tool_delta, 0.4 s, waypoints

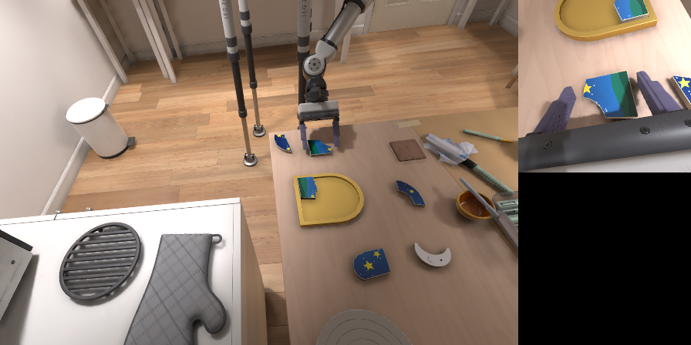R 130 579 553, 3 64 -77, -100 0 -5, 82. Base. Camera 603, -7 78 62, 100 9 0

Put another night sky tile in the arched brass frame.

R498500501500500500473
